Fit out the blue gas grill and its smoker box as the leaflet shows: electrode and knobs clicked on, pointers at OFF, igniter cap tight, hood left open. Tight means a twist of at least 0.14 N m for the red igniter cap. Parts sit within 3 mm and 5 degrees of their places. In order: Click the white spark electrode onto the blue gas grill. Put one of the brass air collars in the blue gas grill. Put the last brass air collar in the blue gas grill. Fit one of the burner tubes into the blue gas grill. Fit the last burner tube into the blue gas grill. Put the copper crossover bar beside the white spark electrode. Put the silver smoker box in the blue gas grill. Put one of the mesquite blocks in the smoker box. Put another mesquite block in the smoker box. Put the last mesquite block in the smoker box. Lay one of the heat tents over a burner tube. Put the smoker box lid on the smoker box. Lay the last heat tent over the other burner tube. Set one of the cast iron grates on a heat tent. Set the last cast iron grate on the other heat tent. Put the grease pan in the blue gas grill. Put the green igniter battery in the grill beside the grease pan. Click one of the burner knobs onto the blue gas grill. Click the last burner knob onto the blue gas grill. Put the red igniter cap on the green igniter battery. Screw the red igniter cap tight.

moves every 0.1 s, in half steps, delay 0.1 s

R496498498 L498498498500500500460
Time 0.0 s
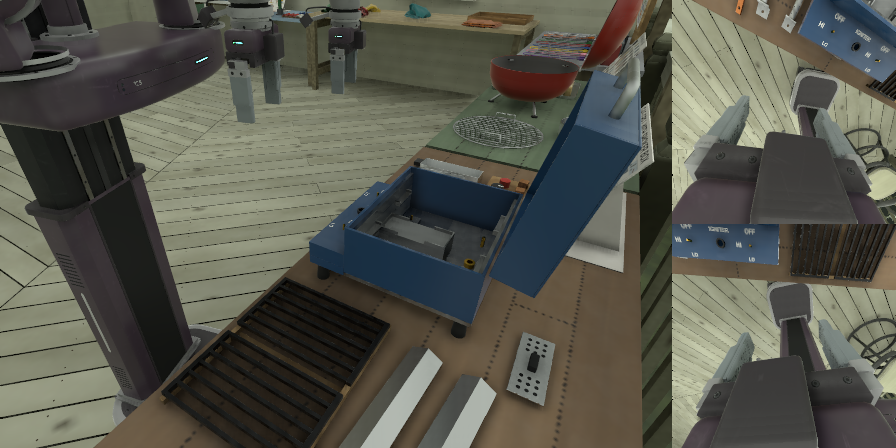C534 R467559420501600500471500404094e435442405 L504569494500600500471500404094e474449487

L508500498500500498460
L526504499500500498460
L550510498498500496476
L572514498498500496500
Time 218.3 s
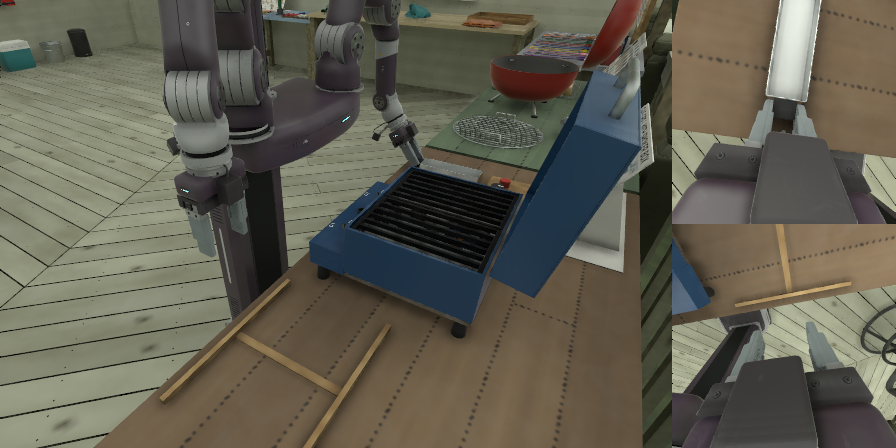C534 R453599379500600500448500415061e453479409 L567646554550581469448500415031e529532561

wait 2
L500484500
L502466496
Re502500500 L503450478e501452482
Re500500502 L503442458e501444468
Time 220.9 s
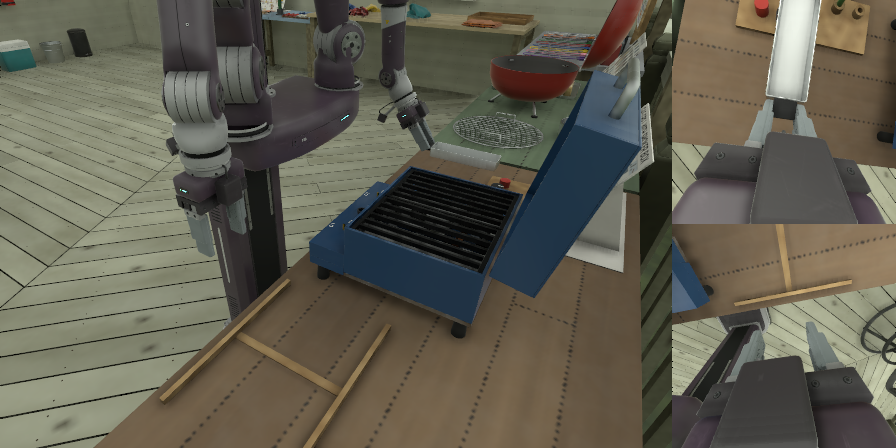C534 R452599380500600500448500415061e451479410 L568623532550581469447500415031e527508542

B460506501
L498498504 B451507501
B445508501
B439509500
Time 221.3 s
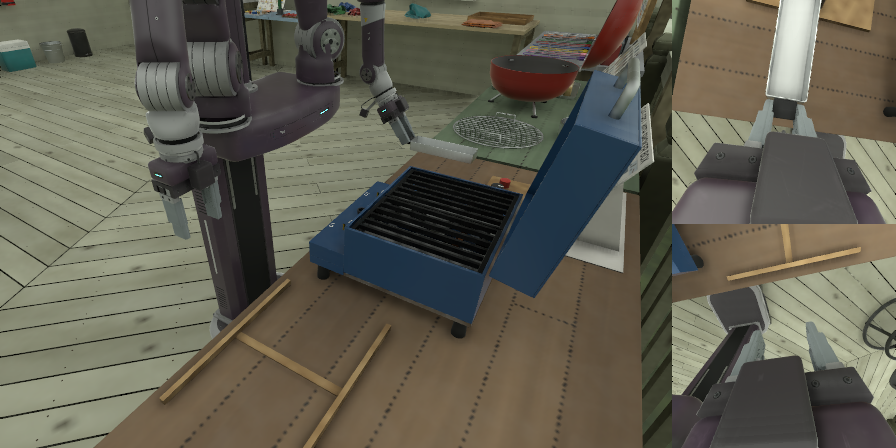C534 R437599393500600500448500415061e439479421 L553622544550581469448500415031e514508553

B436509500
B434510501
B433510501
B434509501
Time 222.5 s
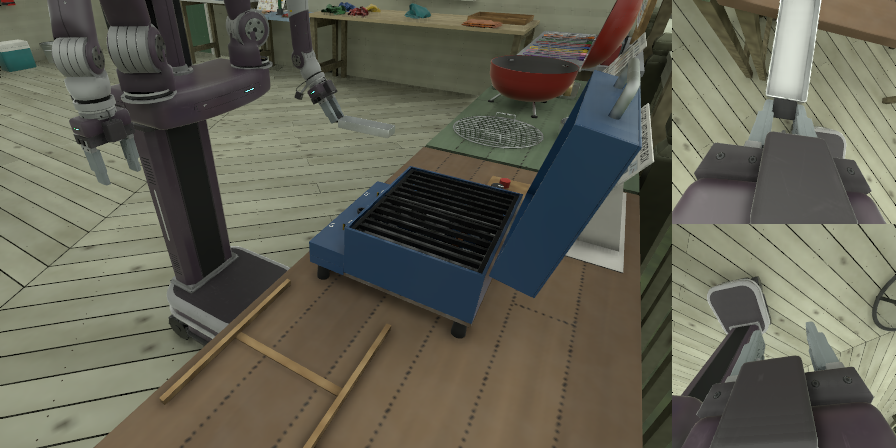C534 R385599436500600500448500415061e385479466 L500622589551581469448500415031e460508598

hold
hold
hold
hold
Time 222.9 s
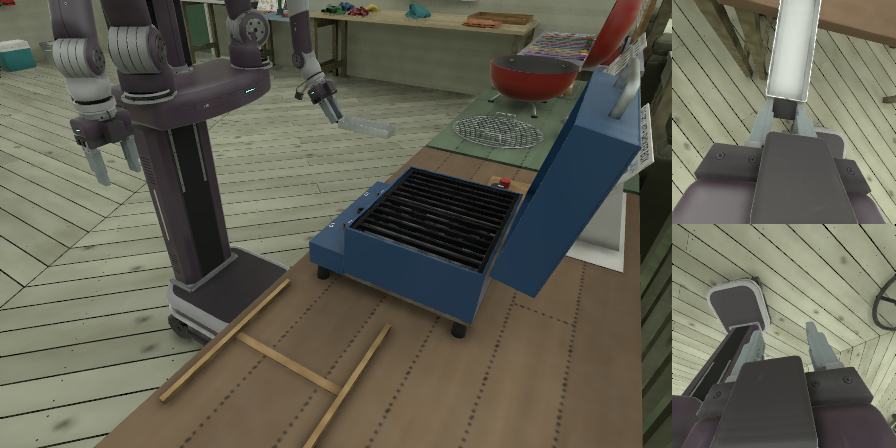C534 R385599436500600500448500415061e384479466 L500623588550581469448500415031e459508598

hold
hold
hold
L494484486502510502500
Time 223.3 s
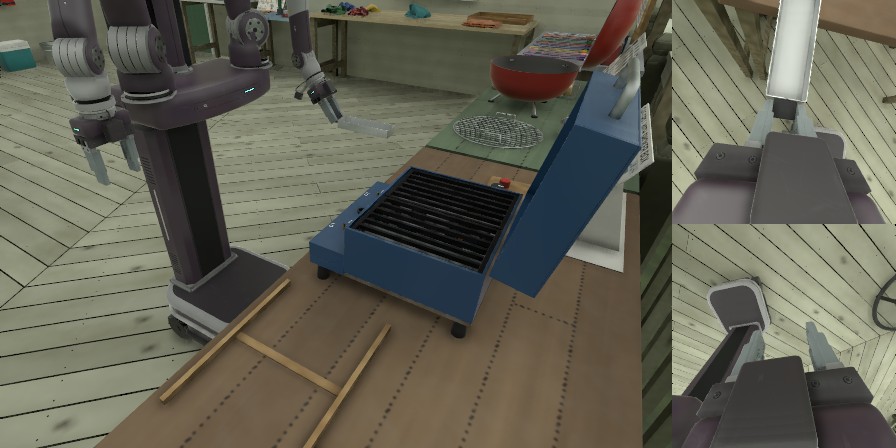C534 R385599436500600500448500415061e384479466 L500622588550581469448500415031e459508598

Re500500502 L487464470504520504500e504460486
L482446451504530506500
L478436435506538508500
L475430425508542508500
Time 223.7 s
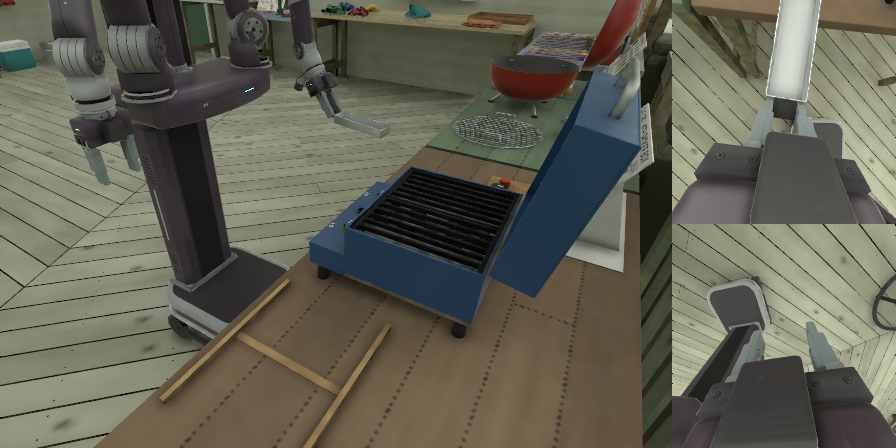C534 R385599436500600500448500415061e384480467 L497612579539585464432501427031e458497592

L473430417510542510500
L475436413510542510500
L479440411512540508500
L481446409512536508500
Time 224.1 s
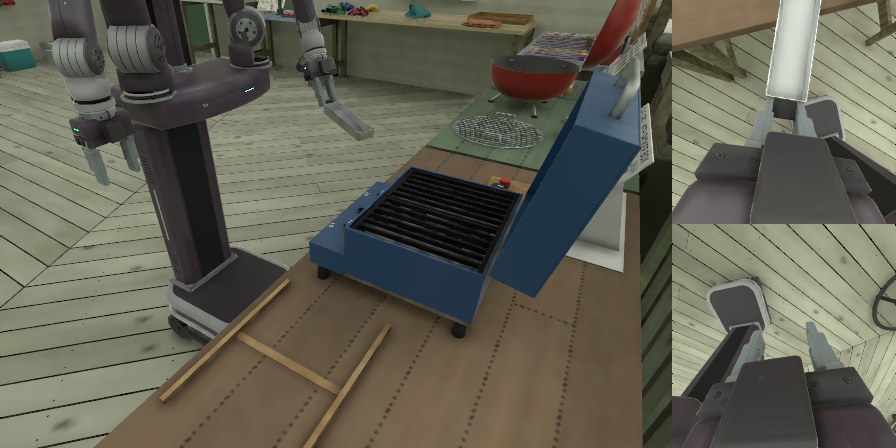C534 R385599436500600500448500415061e384479467 L492600563524590463415501447031e454485583

L481450405512532508500
L481452403510526506500
L479452401508520504500e475474465
L473452401e461486477
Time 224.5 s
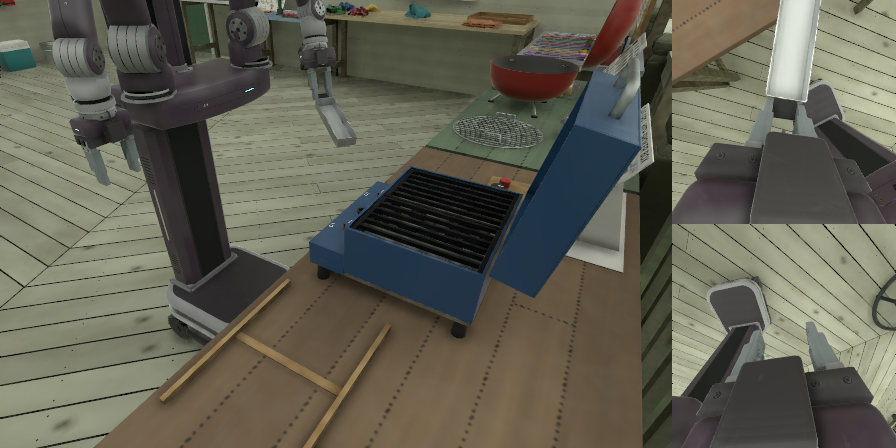C534 R385599436500600500448500415061e384479467 L488590542511594469406501466031e453474573

L469450403496500500500e456490487
L465448405490490498500e458492499
L465450409486482498500e462494503
L469458425486480498500e470496505
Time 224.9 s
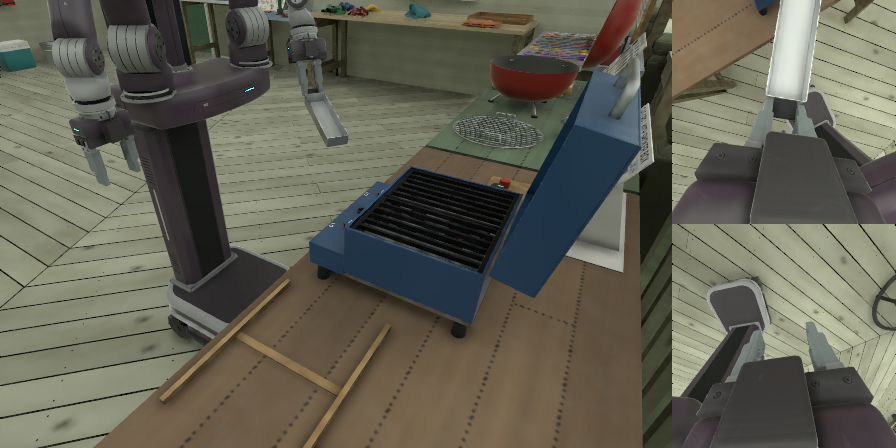C534 R385599436500600500448500415061e384479466 L482580521514594468407501464031e444471569

L476464441486480496500e476496505
L478468449486478496500
L476472451486480496500
L476478453488482496500
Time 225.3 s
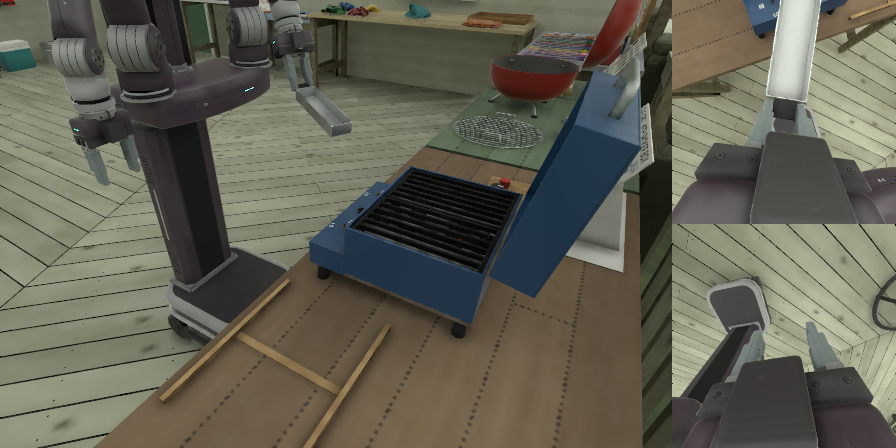C534 R385599436500600500448500415061e384479466 L477574509523590463414501449031e439470569

L475484457488482496500
L475488463488482494500
L479488465490482494500e490518500
L479500461490482494500e495514478
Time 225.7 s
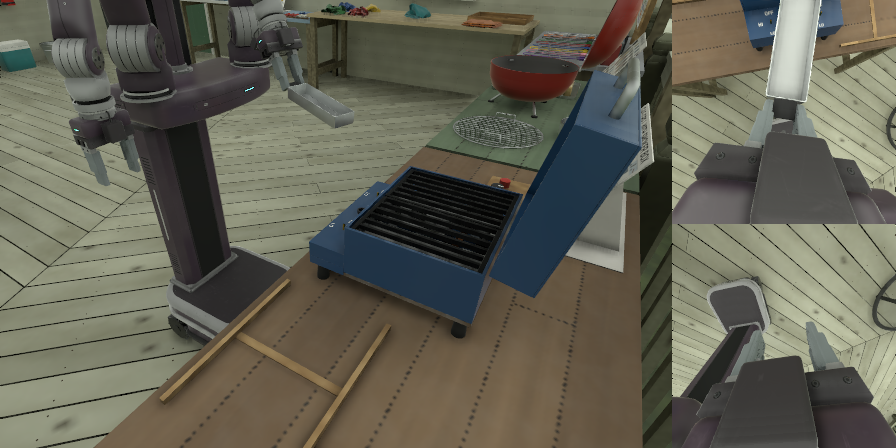C534 R385599436500600500448500415061e384479466 L473570500533586461422501438031e436472569

Re500502502 L474532451488478492500e496532452
L470562449488478492500
Re500500498 L475586465492488496500e496554426
L482600485
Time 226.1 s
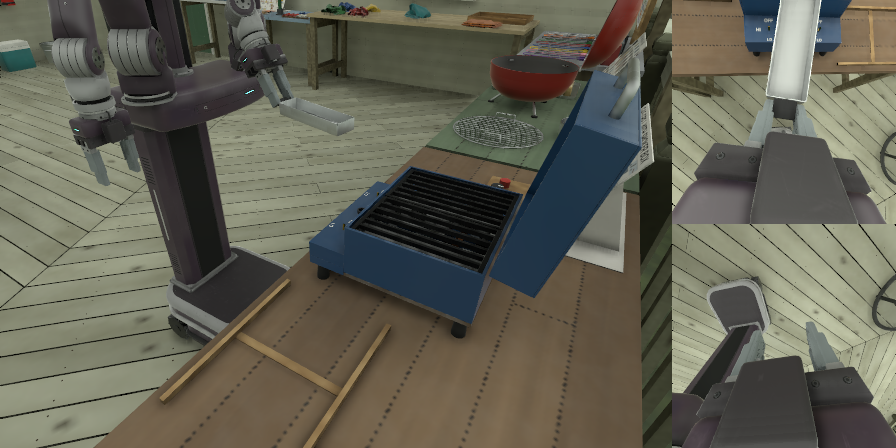C534 R385599436500600500448500415061e384480467 L467579489544581461433501426031e435479559

L486608496
L488608498
L488608498
L488608496
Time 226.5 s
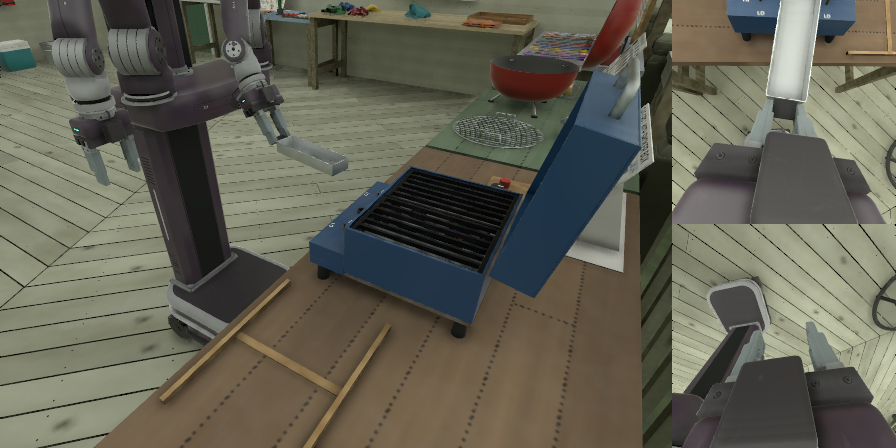C534 R385599436500600500448500415061e384479467 L464603487544581461433501426031e435494546

Re500500496 L488608496e497588458
L490604498
L490602498
L490592500
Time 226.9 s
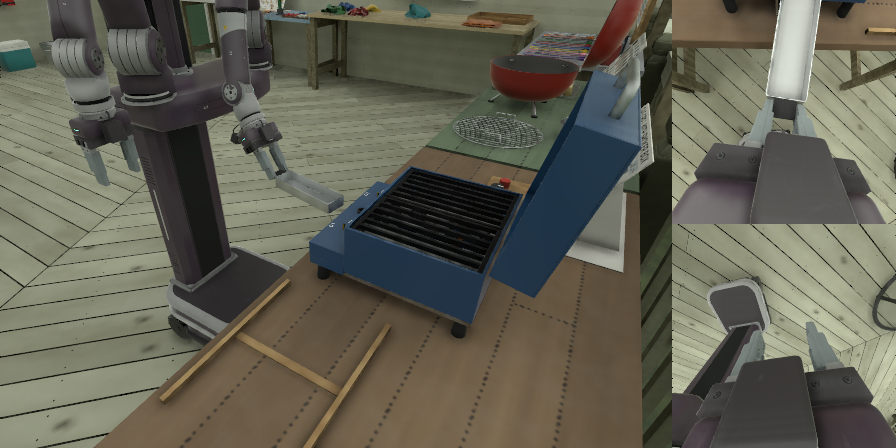C534 R385599436500600500448500415061e384479466 L462626484544581461432501426031e434514536

Re500500498 L492572502e497564474
L496550502
L498534502
L500522504
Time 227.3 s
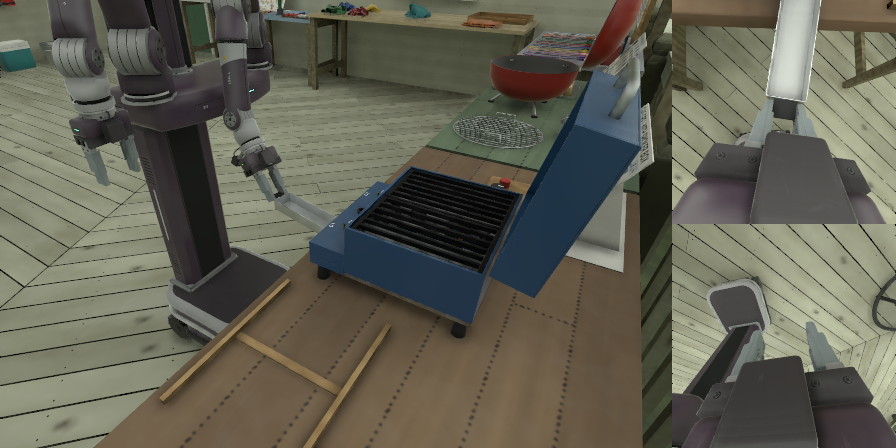C534 R385599436500600500448500415061e384479466 L460641483543581460432500426031e434528531

L502508504
hold
hold
hold
hold
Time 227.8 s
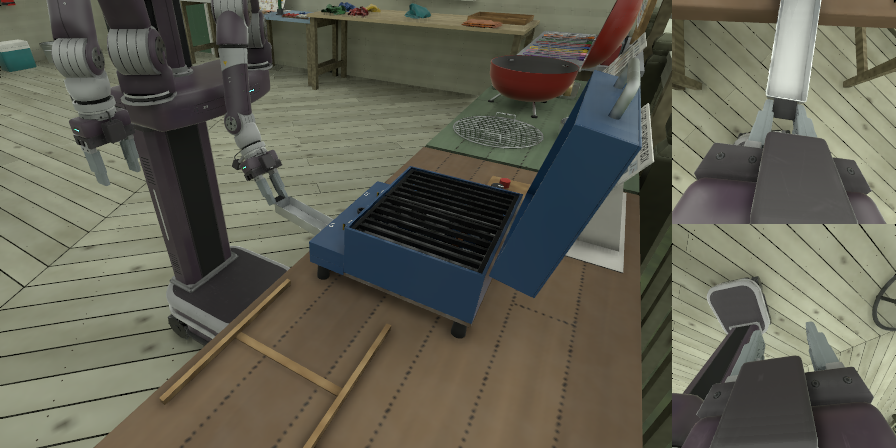C534 R385599436500600500448500415061e384479466 L460643484543581460432500426031e434531530

L512496502
L522494503
L528494503500502500500
L526494503
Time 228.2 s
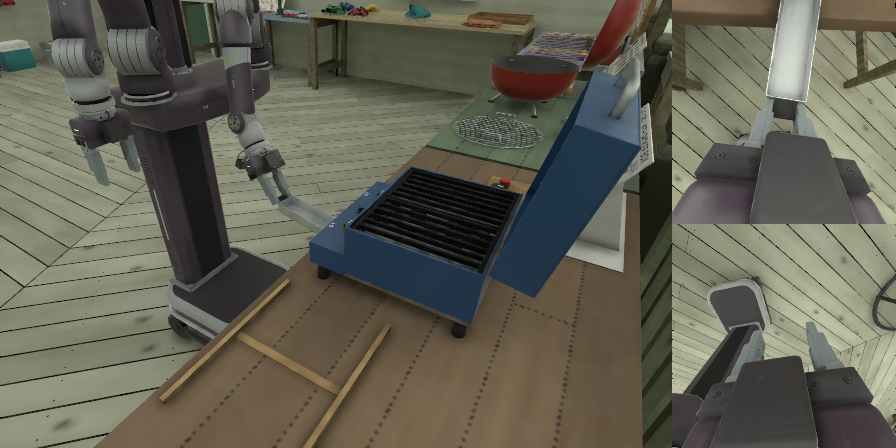C534 R385599436500600500448500415061e384479466 L464642484543581460432500427031e437530531

L520496499
L516498495498500498500
L514498494
L512498496
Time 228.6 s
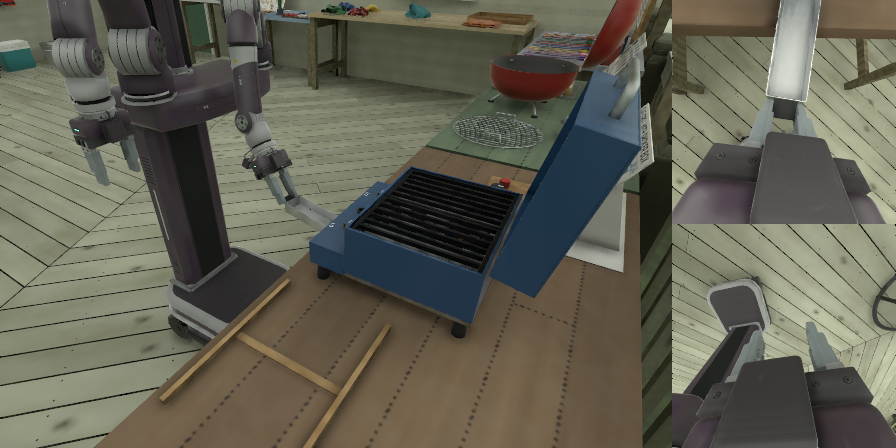C534 R385599436500600500448500415061e384479466 L468642483543581460431500427031e438530531

L510498502
L508498510
L508498514
L508498514e506496498
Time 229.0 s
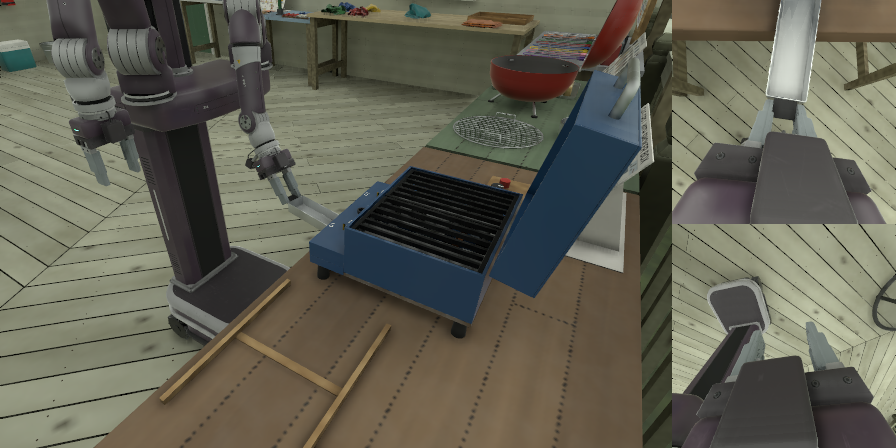C534 R385599436500600500448500415061e384479466 L470642484542581459430500428031e440531532

L504498502500490500500
L496500490500482500500
L491500484500480500500
L491498484500482500500
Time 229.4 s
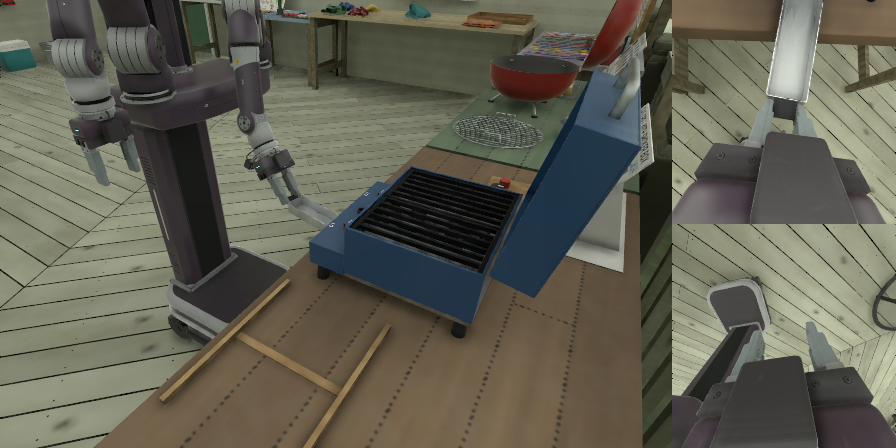C534 R385599436500600500448500415061e384479465 L469642482544581461434500425031e440530530

Re500504508 L491498482500482500500
L491500482500482498500
L493500480498484498500
L491498480498484500500
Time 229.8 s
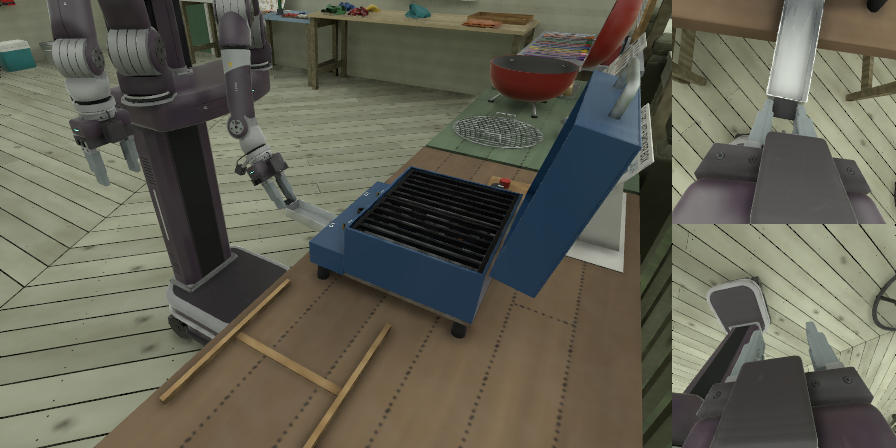C534 R385599436500600500448500415061e384479467 L467642477549581467443501418031e436531524

L493498484
L494498488
hold
hold
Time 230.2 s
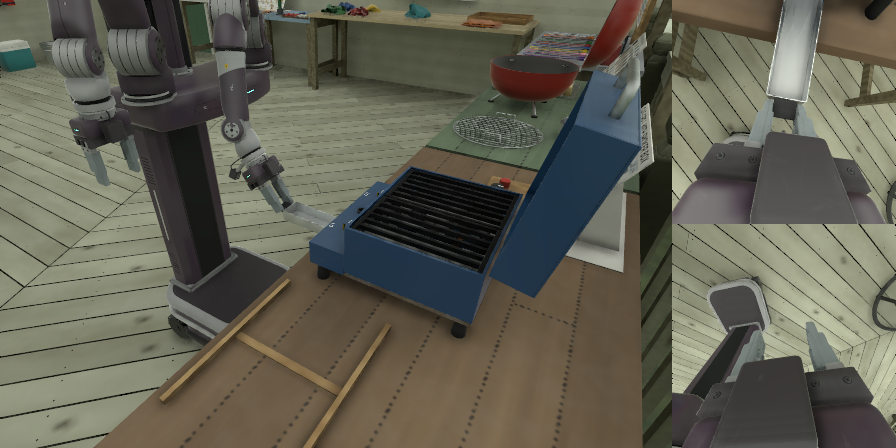C534 R385599436500600500448500415061e384479467 L466642474550581470448500414031e435532521

hold
hold
L516500487
L537502471
L553502462
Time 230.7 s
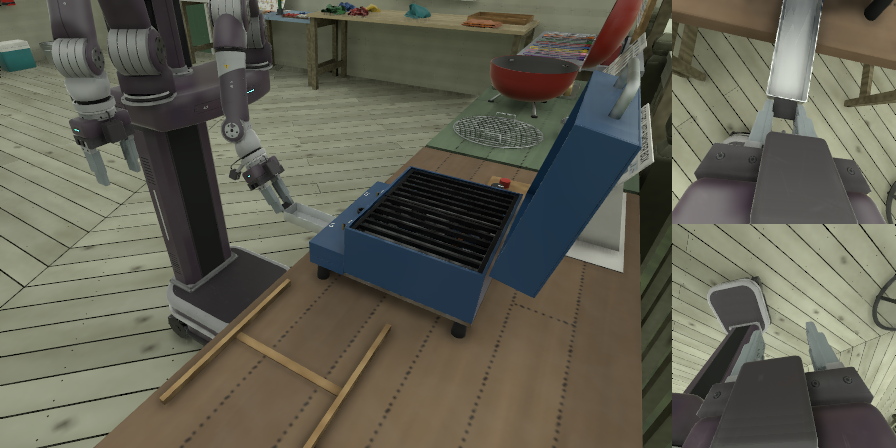C534 R385599436500600500448500415061e384479466 L467642473551581470448500414031e435533520

L566502456
L572500454
L572500454
L572500452
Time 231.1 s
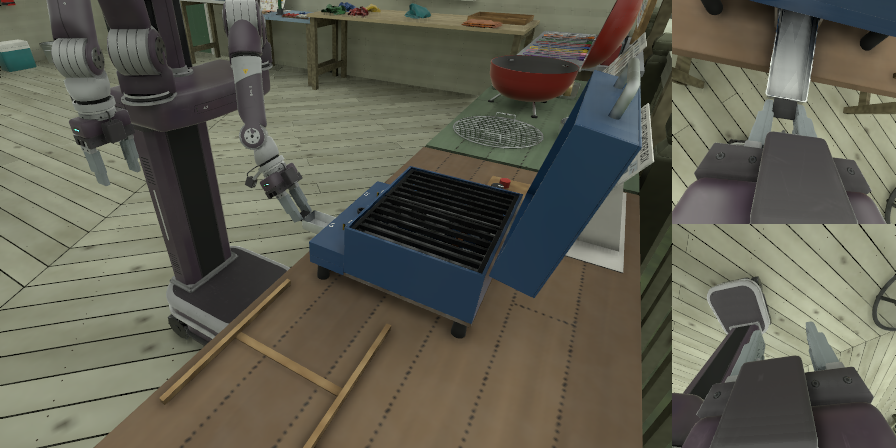C534 R385599436500600500448500415061e384479467 L481643464551581470448501414031e444536516

L572498454
L563498460498502500500
L551498466
L535496475
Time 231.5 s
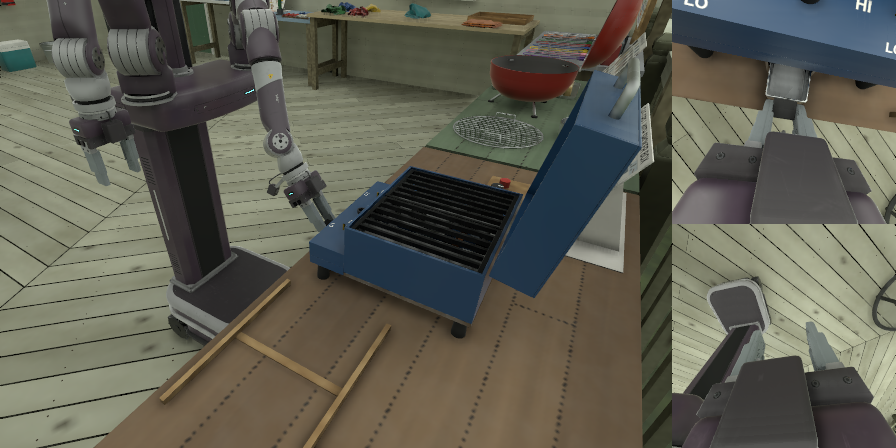C534 R385599436500600500448500415061e384479466 L496643454550581470448501414031e453541512

L521498485
L516498489
L512498488
L508498492
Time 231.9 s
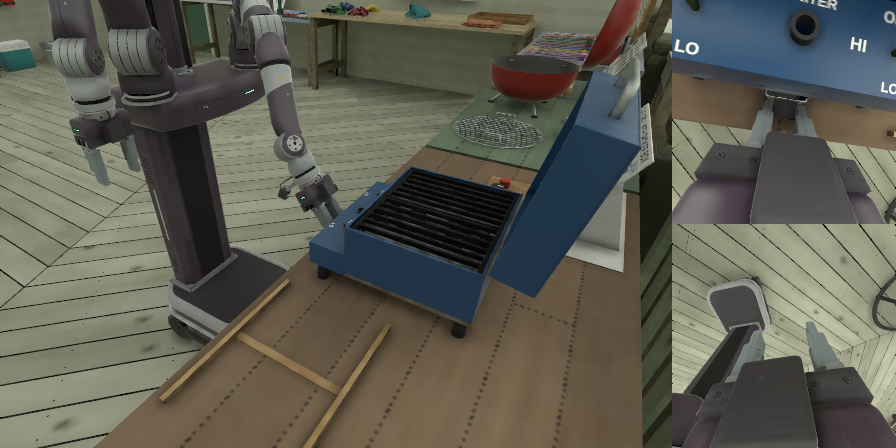C534 R385599436500600500448500415061e384479466 L502643451550581470448500414031e457544510

hold
hold
L500498498498502500513
hold
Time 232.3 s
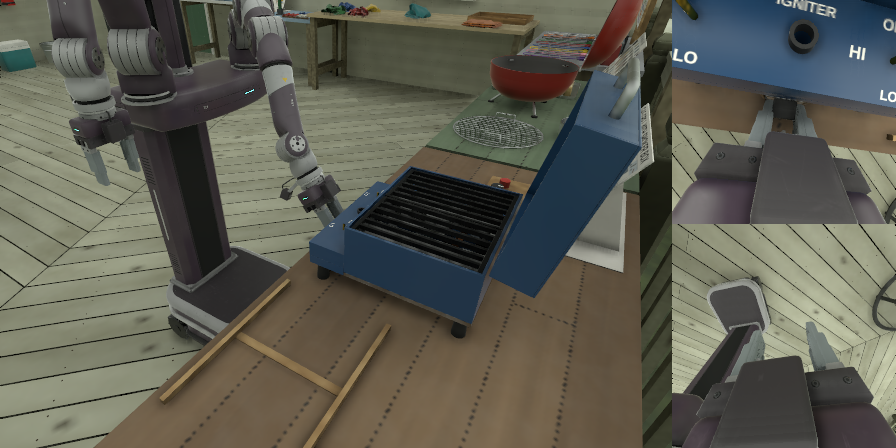C534 R385599436500600500448500415061e384479466 L503643450550581470448501414031e458544510

hold
L498498502500500500500
hold
hold
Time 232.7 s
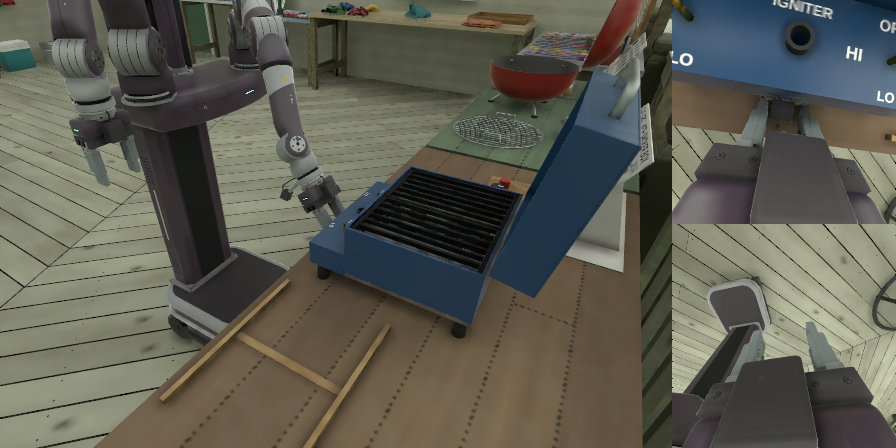C534 R385599436500600500448500415061e384479466 L503643449550581470448500415044e458544510

L500498502
hold
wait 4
L498496504
hold
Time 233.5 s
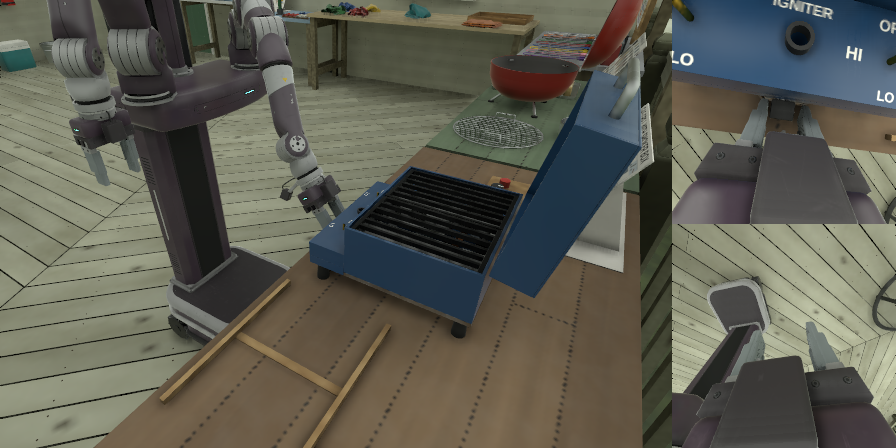C534 R385599436500600500448500415061e384479466 L503643450550581470448500415044e458544510

hold
hold
L500480504
L502462510502500502500
L509462540511500518500
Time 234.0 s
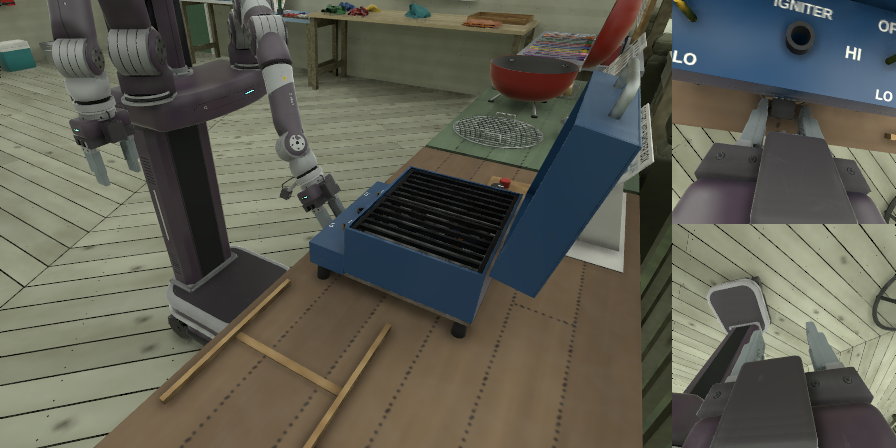C534 R385599436500600500448500415061e384479466 L503642450550581469448500415044e458542510

L518470575521498533500
L525472591525498539500
L527474595525500539500
L529474593521500537500
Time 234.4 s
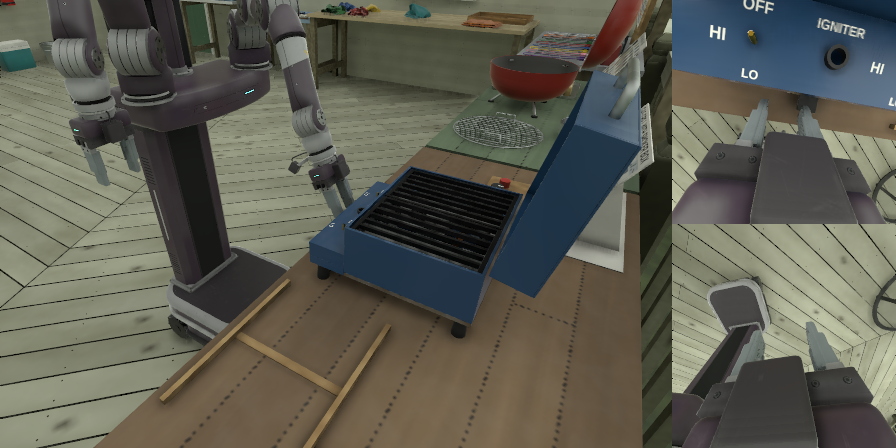C534 R385599436500600500448500415061e384479466 L507635463534592481449501414044e467528513

L539472595517500531500
L553470592511500518500
L567474588504500506500
L575476587498500494500
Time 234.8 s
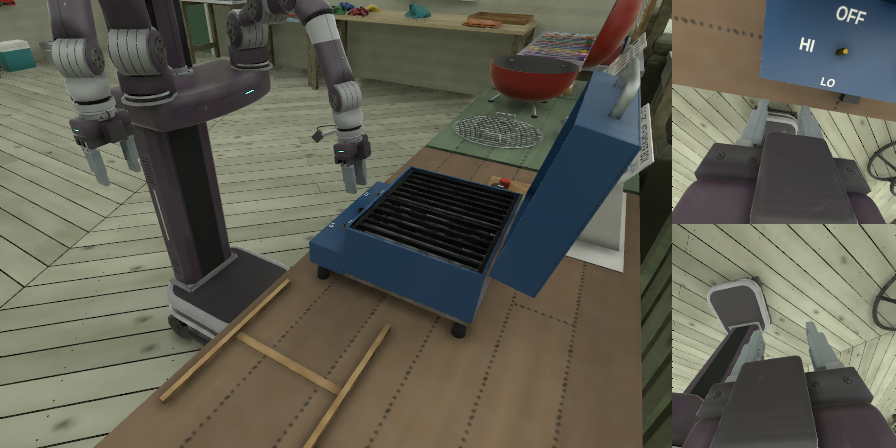C534 R385599436500600500448500415061e384479466 L515629482514599491448500415044e478520522

L577480587492500486500
L573482587489500480500
L569484580487500478500e532474553
Re500500500 L556488566489500480500e529480543
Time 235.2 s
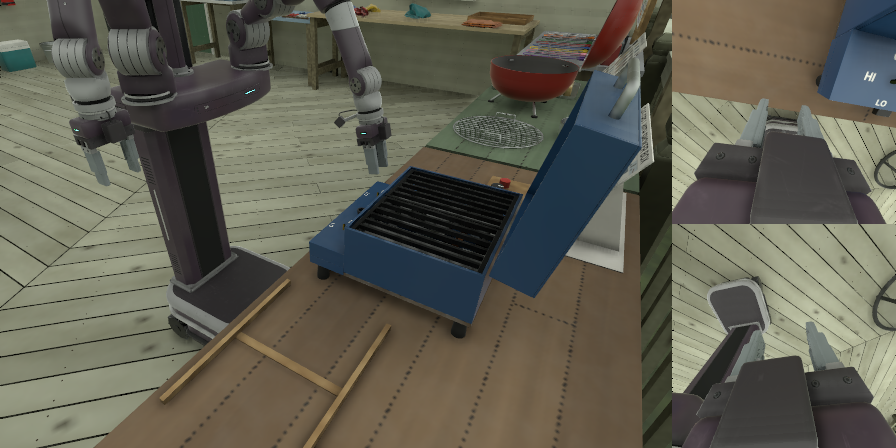C534 R385599436500600500448500415061e384479466 L531625500522597486448500415044e486513534

L540492547491500484500e521492529
Re500502504 L523496529494500490500e507502522
hold
hold
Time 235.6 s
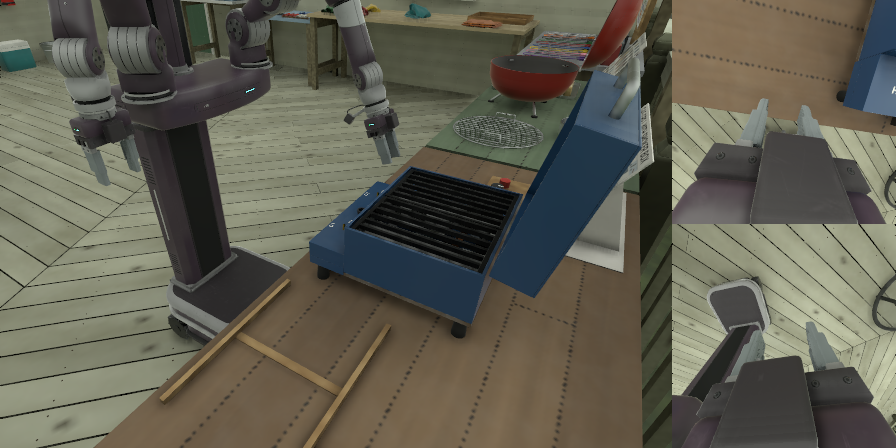C534 R385599436500600500448500415061e384479466 L539624511533592480448500415044e490511542

hold
hold
hold
hold
B506500500
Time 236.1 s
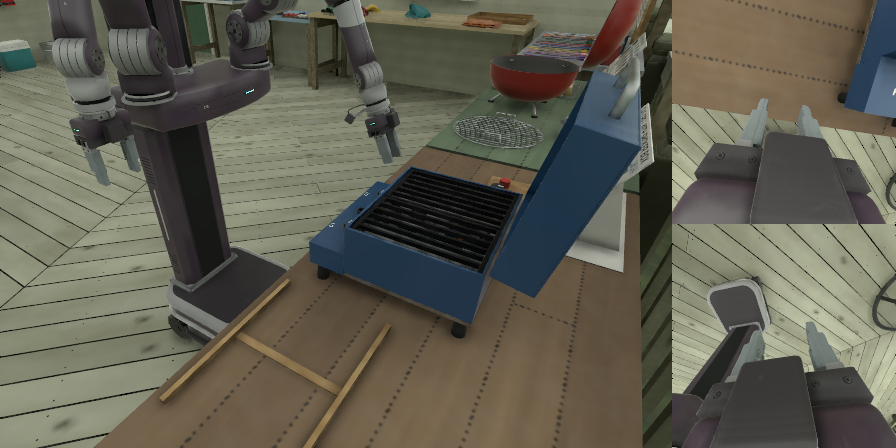C534 R385599436500600500448500415061e384479466 L540623511533592480448500415044e490511542

B516500500
B527501500
B538501500
B547501500
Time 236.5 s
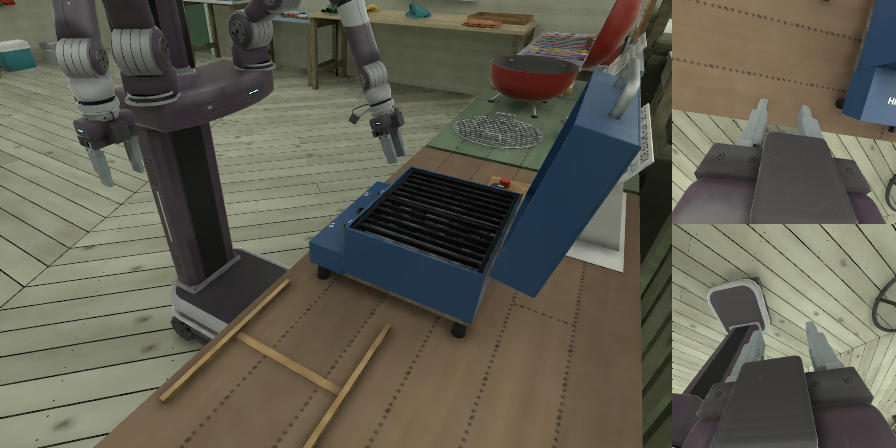C534 R390599433500600500448500415061e390479463 L544623508534592480448500415044e495511539

B554501499
B560501499
B564502500
B564502500
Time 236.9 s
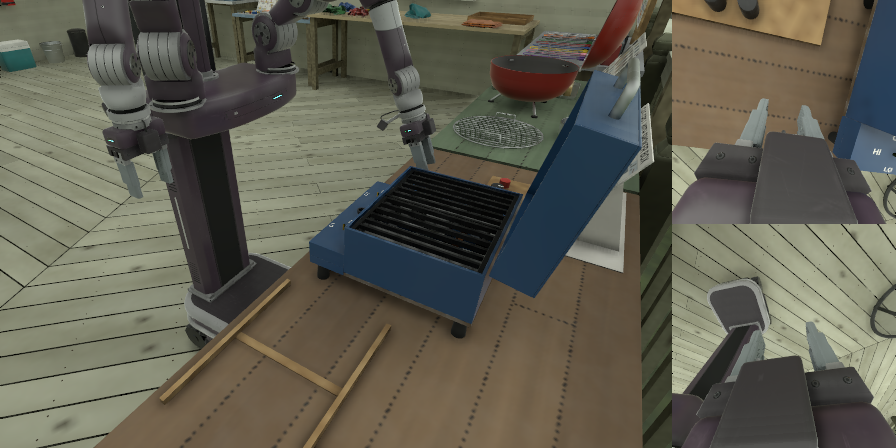C534 R410599422500600500448500415061e409479452 L565623496533592480448500415044e515511527

B564501500
B561501500
B555501499
B548501499
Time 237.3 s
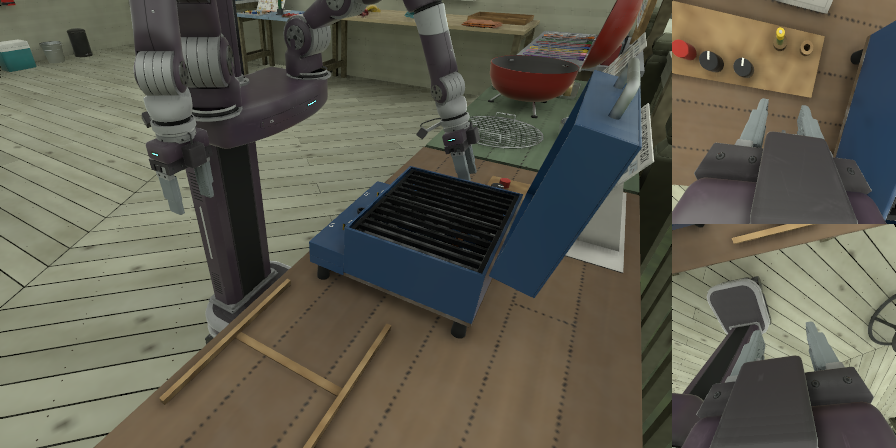C534 R434599408500600500448500415061e433479438 L589623483533592480448500415044e539511514

B540501500
B530501500
B519501500
B509500500
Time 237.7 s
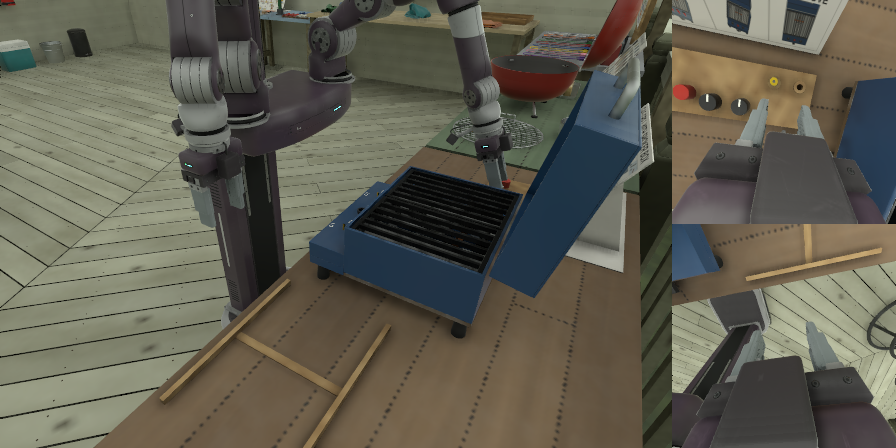C534 R449599399500600500448500415061e448479430 L604623474533592480448500415044e554511505

hold
hold
hold
hold
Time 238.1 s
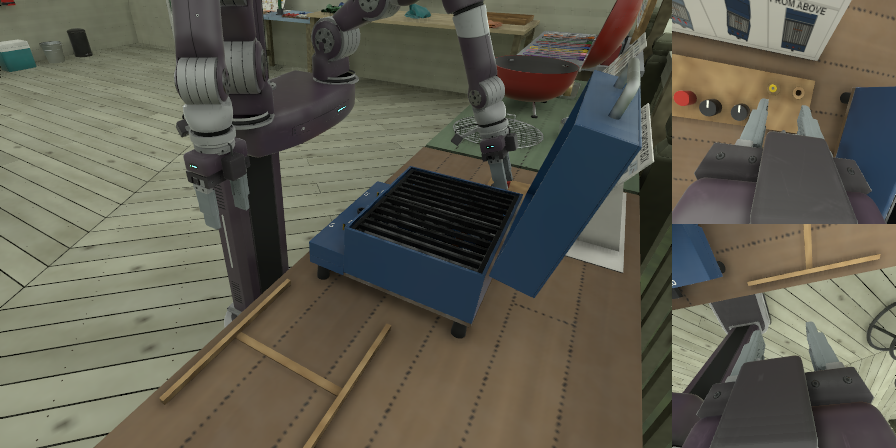C534 R450599398500600500448500415061e450479428 L605623473533592480448500415044e556511504

hold
L500500502
hold
hold
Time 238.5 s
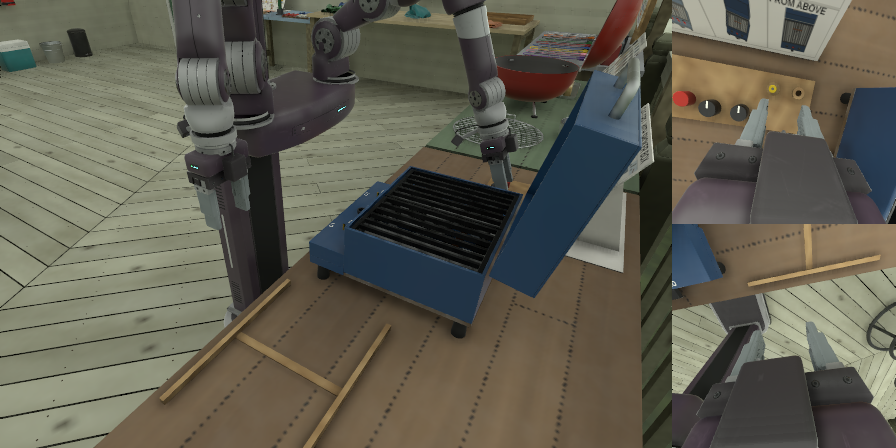C534 R451599398500600500448500415061e450479428 L606623472533592480448500415044e556511504

hold
L512494504504500502500
L516492505506500508500
L512494504506500512500
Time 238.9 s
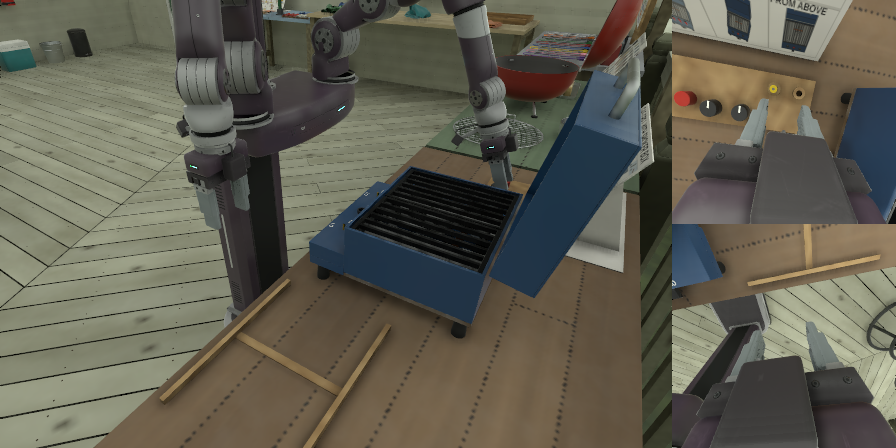C534 R451599398500600500448500415061e450479428 L607623473533592481448501415044e556511504

L514498502506500514500
L528506505511500520500
L532514507513500522500
L522522507510500514500
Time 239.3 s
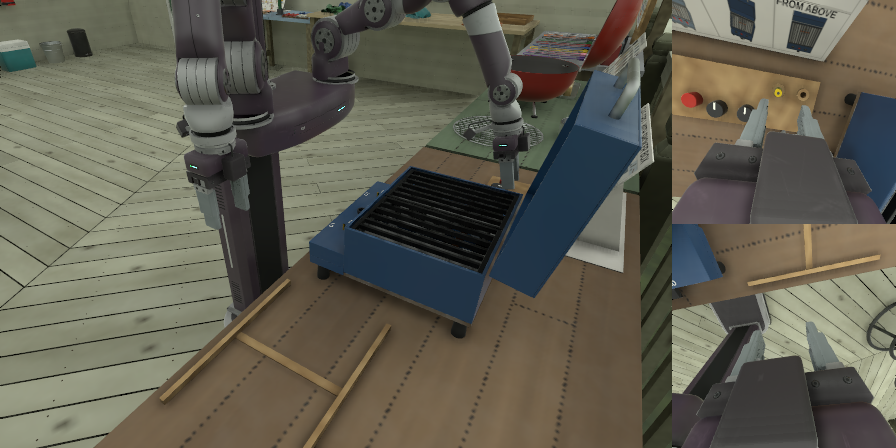C534 R451599398500600500448500415061e450479428 L611623473522597487448500415044e560514504

L508522504
L500520502502500500500
L498512502500500500500
L498506502
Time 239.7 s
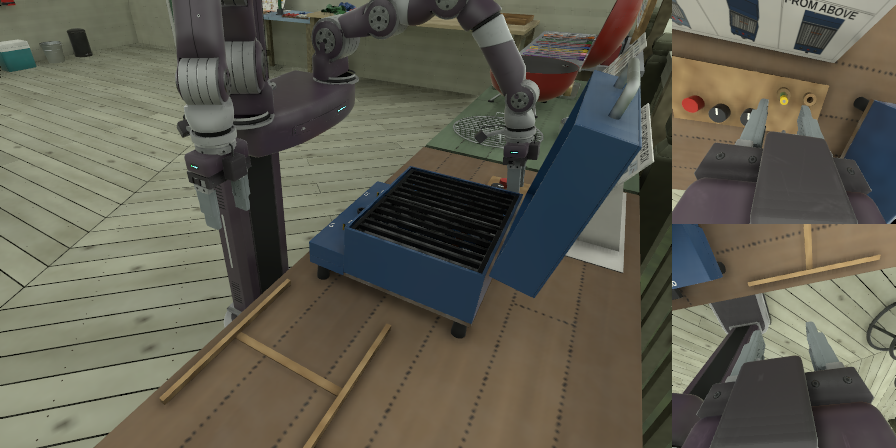C534 R451599398500600500448500415061e450479428 L614628474515599491448500415044e563522504

hold
hold
L500498502
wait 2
L500506500500500500488
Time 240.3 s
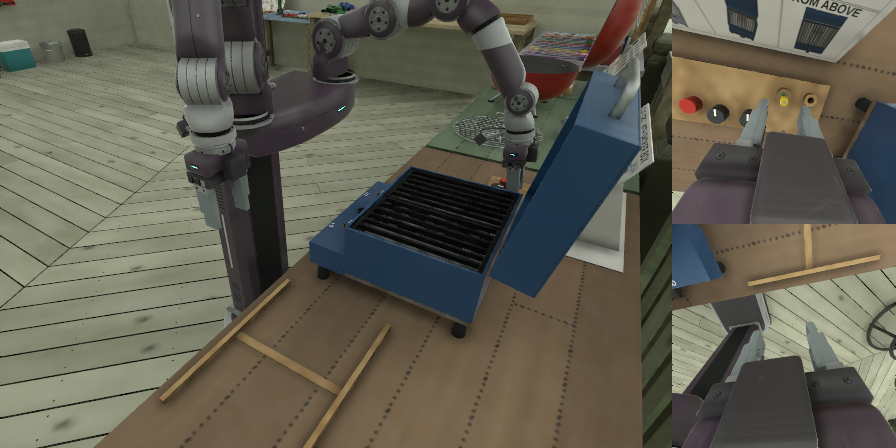C534 R451599398500600500448500415061e450479428 L614629474515599491448500415044e563522504

L502514498
L502516498
L502516500
L502520500
